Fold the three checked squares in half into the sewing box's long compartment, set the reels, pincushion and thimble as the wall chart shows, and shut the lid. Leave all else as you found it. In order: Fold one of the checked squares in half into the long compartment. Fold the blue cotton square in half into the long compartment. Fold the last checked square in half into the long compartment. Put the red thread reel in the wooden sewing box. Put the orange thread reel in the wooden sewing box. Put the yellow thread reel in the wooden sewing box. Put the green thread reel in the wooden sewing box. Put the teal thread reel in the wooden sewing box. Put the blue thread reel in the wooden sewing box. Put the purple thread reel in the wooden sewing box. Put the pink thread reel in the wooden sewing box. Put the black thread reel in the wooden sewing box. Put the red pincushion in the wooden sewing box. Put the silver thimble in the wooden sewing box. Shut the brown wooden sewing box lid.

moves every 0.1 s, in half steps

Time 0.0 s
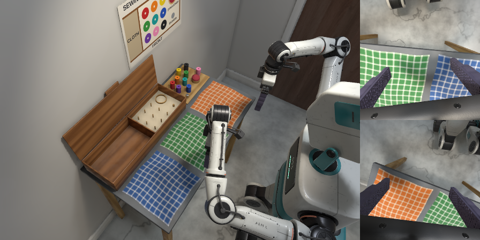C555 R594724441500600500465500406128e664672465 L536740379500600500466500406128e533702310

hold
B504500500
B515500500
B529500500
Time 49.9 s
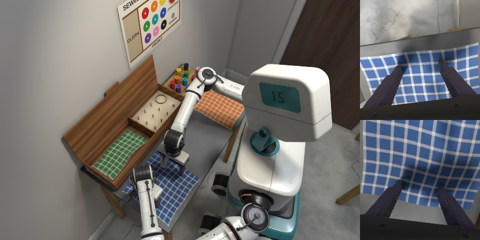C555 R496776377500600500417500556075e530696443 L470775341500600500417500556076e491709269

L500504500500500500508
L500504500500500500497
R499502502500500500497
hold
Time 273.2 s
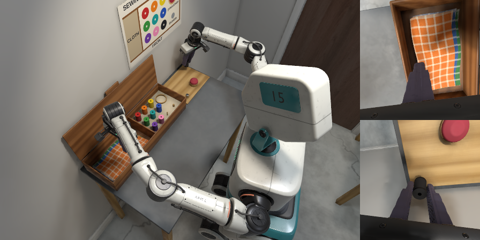C555 R513759539483597519425500434028e592703494 L445746386500600500417500556000e487694326

R497438493e491484496
R492442473500498500500e495484497
R486450449501496498500e498482496
R479468428501494498500e502488497
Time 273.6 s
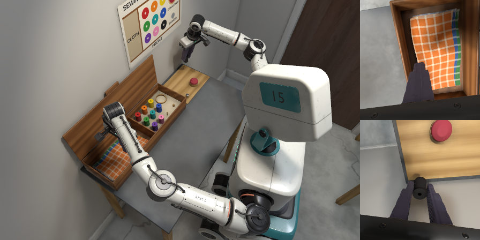C555 R511746533483597519426500433028e591699493 L445746386500600500417500556000e487694326

R475488413500492500500e501492498
R474500407498492499500
R473500404498492499500
R473500404498492499500
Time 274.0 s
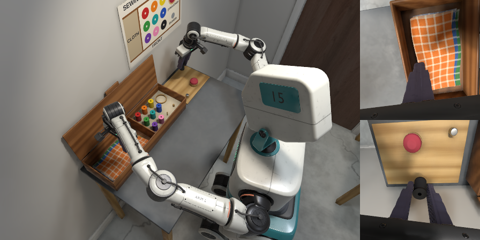C555 R505745513482597519430501429028e590697493 L445746386500600500417500556000e488694326

R475502405497492501500
R475502405497492501500
R472500406500492500500
R473500409500492500500e469482489
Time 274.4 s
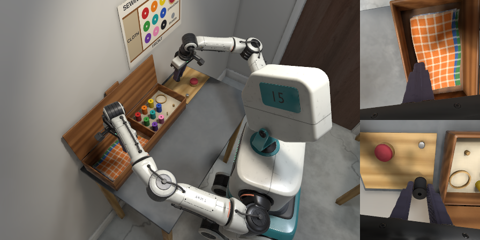C555 R499745491481597518434501425028e585696491 L445746386500600500417500556000e488694326

R476500411498492499500
R477498417497492501500
R477500421497492501500
R479500425500494500500
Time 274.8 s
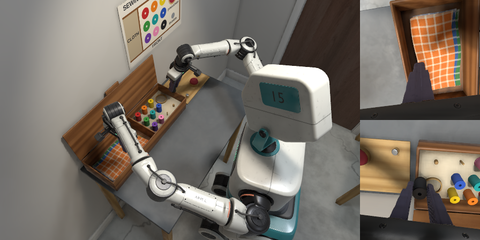C555 R494745473480597516439500421028e577692488 L445746386500600500417500556000e487694326

R481500429500494500500
R481500436
R482500442499496502500
R486502447500494500500e474486482
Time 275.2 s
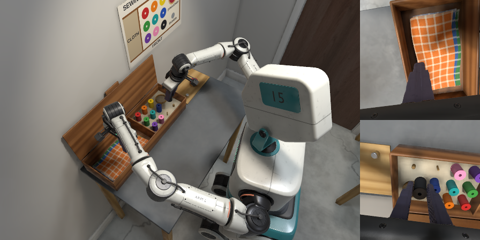C555 R490745459479597516441501419028e569690484 L445746386500600500417500556000e487694326

R488504450500494500500
R490512462
R492522473497498501500
R496528485
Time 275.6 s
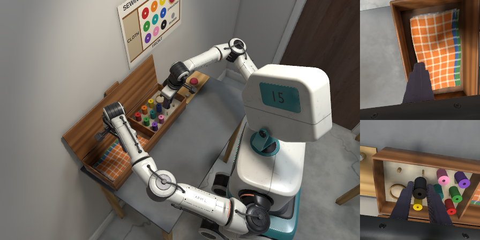C555 R487747449479597515444500417028e564689481 L445746386500600500417500556000e487694326

R499530494
R498526499
R500520500
R500514500
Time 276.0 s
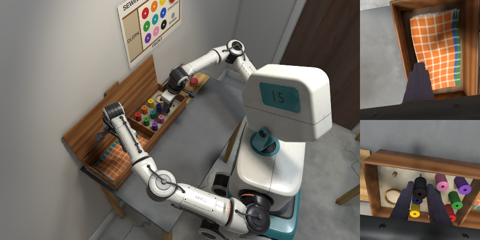C555 R487753448479597514444500417028e563692482 L445746386500600500417500556000e487694326

R499510502
R500506500
hold
hold
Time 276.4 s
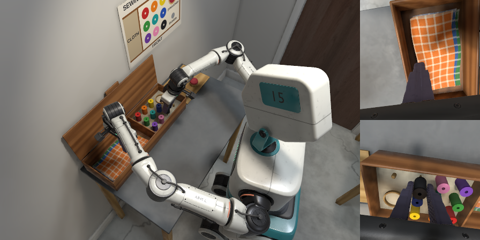C555 R487755448479597514444500417028e563692482 L445746386500600500417500556000e487694326

hold
R500502500
hold
R501504503
R501506503
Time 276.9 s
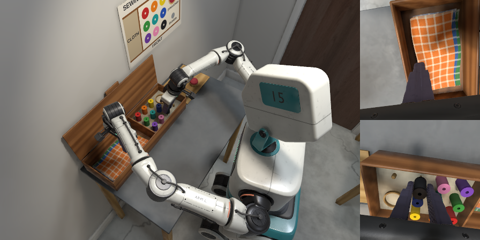C555 R487755448479597514444500417028e563693482 L445746386500600500417500556000e487694326

R500508500
R501510498
R501510498
R500510500
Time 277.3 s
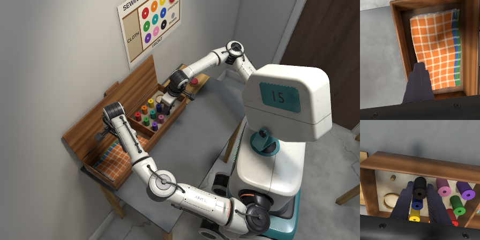C555 R487757448479597514444500417028e563694482 L445746386500600500417500556000e487694326

R499510502
R499510502
R500508500
R500508500
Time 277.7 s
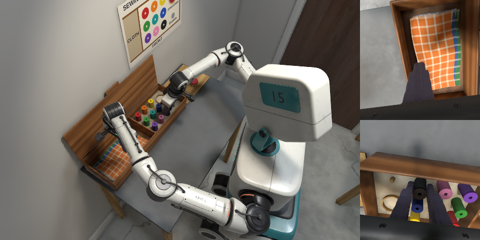C555 R487760448479597514444500417028e563695483 L445746386500600500417500556000e487694326

R500508500
R500506500
R500506500
R500506500
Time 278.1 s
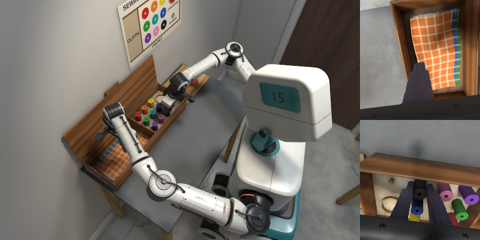C555 R487761448479597514444500417028e563695483 L445746386500600500417500556000e487694326

hold
R500502500
hold
hold
hold
R500500500500500500507
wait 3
